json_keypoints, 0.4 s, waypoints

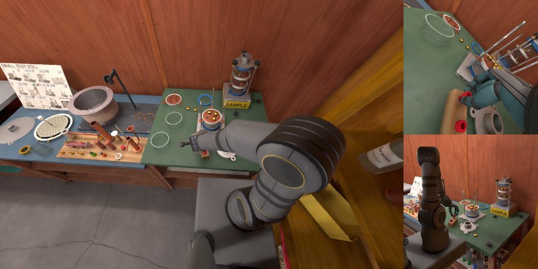R 349 184 67, 0 0 -100, 99 -14 0, 10, tips 13 27 105, 18 48 105, 3 50 106. Base. Camera 9 164 667, 54 3 -84, 6 -100 0
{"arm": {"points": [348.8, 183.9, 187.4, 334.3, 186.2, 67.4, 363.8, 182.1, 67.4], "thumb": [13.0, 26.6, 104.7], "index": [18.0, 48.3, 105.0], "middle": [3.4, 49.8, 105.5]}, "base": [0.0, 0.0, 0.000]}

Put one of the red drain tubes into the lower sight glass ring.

{"arm": {"points": [374.1, 171.1, 279.8, 364.5, 171.0, 159.8, 384.5, 171.6, 159.8], "thumb": [13.6, 34.8, 102.1], "index": [17.0, 44.4, 104.1], "middle": [3.2, 45.4, 103.9]}, "base": [0.1, 0.0, 0.000]}
